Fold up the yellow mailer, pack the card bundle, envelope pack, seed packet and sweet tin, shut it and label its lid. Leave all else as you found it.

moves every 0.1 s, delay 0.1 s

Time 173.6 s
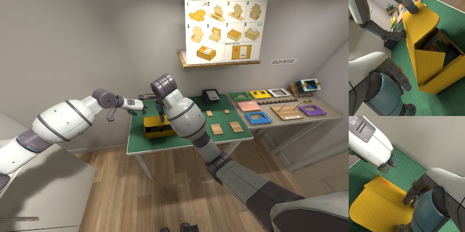C549 R483633367504597477483523596048t522524653i530592655m506593655e554643297 L442646388492594534405503470030t522467653i530417654m506417654e358596271 E491549

L536508524484500497500
Rm500499500 L542512519486500497500
Rm500499499 L547515514488500498500
L550517511490500498500e541505531
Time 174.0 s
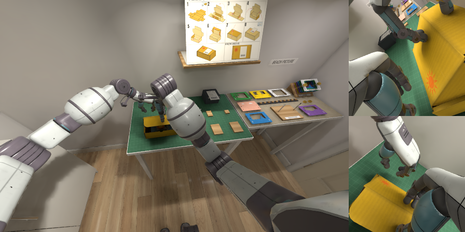C549 R483633367504597477483523596049t522523653i530592655m506593655e554643296 L457650397498599510405501470030t522467653i530417654m506417654e375598291 E491549

Rt499501500 L535512507494500499500
L514505502
hold
L498499499
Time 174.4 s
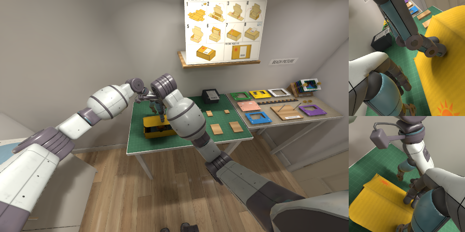C549 R483633367504597477483523596048t521524653i530592655m506592654e553643296 L471655400500600500405500470030t522467653i530417654m506417654e387600300 E491549

hold
hold
R501501500t501500500m500500501 L501500500
R501500499
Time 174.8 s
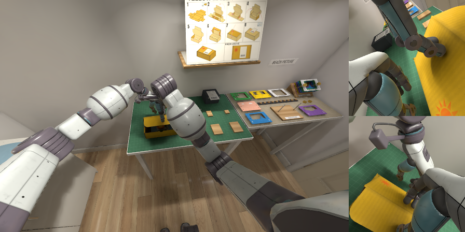C549 R483633367504597477483523596048t521524653i530592655m506592654e554643297 L471655400500600500405500470030t522467653i530417654m506417654e387600300 E491549

hold
hold
hold
Re505498503 L508510495
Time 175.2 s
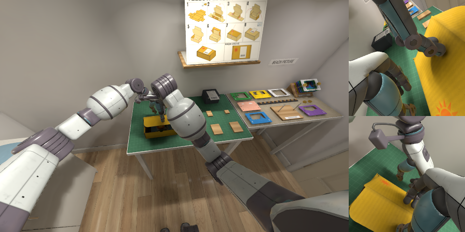C549 R483633367504597477483523596048t521524653i530592655m506593655e554643296 L471655400500600500405500470030t522467653i530417654m506417654e387600300 E491549

R501501500500500500500e510497504 L515519491
R502502499503500501500m500499499e515499502 L514519490
R503502497506500501500i500499500e520500499 L507509493
R503502496508500501500t500504499i500497499m500498499e527499499 L502505495
